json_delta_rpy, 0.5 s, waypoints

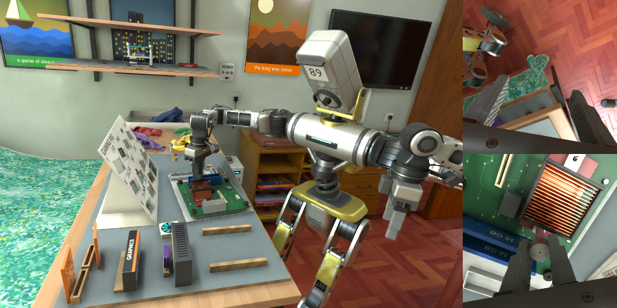R 386 -321 107, 0 0 -100, 95 30 0, 20. L 290 300 208, 0 0 -100, 92 38 0, 71. Base. Camera 937 411 558, -65 -66 -36, -73 68 8

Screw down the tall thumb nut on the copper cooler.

{"right": {"position": {"x": -0.2, "y": 0.0, "z": 0.1}, "rotation": {"roll": 0.0, "pitch": 0.0, "yaw": -38.0}, "grip": 0.29}, "left": {"position": {"x": -0.1, "y": 0.1, "z": 0.0}}}
